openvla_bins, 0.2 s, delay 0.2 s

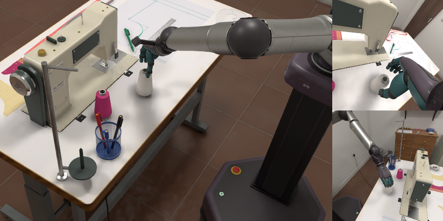R -73 -156 1524, -25 70 67, -23 -72 66, 65, tips 14 6 124, 21 86 125, 4 87 125, -12 87 122, -27 89 109. Camera 1129, 8 -69 -72

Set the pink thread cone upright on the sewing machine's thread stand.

100 144 111 130 114 113 174 128 128 128 128 128 128 128 128 128 128 128 128 128 128 128
